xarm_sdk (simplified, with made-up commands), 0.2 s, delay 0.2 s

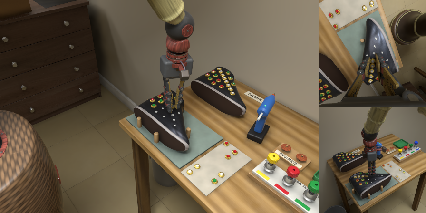R 616 37 122, -2 3 -100, -97 22 3, 19. Camera 226 -577 694, 38 68 -63, 88 -48 0
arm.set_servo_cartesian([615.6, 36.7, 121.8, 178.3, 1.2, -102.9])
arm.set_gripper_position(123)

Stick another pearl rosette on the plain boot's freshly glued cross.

arm.set_servo_cartesian([614.5, 37.6, 109.2, 178.1, 1.1, -102.9])
arm.set_gripper_position(189)
